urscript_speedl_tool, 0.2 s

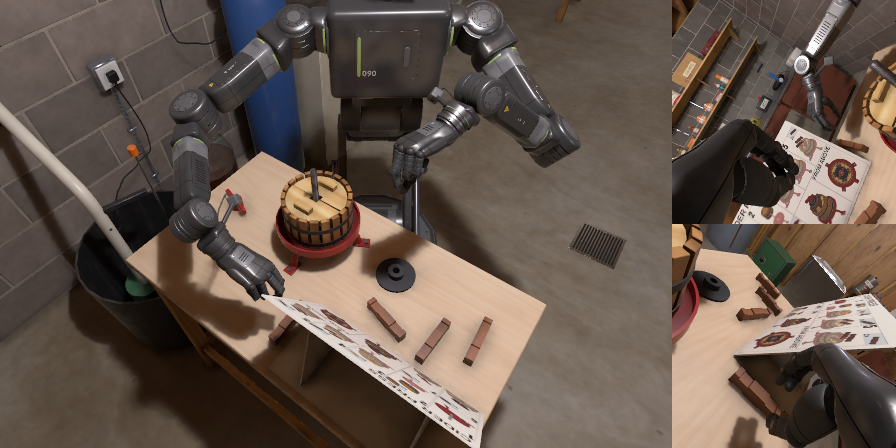R -180 832 490, 9 99 -13, 90 -14 -41, 34, tips 15 22 124, 23 71 125, 7 71 125, -10 40 66, -22 39 60. L 111 626 598, -22 87 -45, 87 38 30, 0, tips 15 -43 123, 24 -50 125, 6 -51 125, -10 -41 60, -21 -40 54. Base. Camera 949, -2 78 63, 100 3 0

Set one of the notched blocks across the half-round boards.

speedl(in_tool([-0.072, 0.026, 0.144, -0.10, 0.14, 0.58]), a=5) # right
rq_move(166) # right
set_thumb([0.000, 0.000, 0.000]) # right
set_index([0.000, 0.000, 0.000]) # right
set_middle([0.000, 0.000, 0.000]) # right
set_ring([0.000, 0.000, 0.000]) # right
set_little([0.000, 0.000, 0.000]) # right
speedl(in_tool([-0.001, 0.000, 0.001, 0.00, 0.00, 0.00]), a=5) # left
rq_move(255) # left
set_thumb([0.000, 0.000, 0.000]) # left
set_index([0.000, 0.000, 0.000]) # left
set_middle([0.000, 0.000, 0.000]) # left
set_ring([0.000, 0.000, 0.000]) # left
set_little([0.000, 0.000, 0.000]) # left
set_base([0.000, 0.000, 0.00])
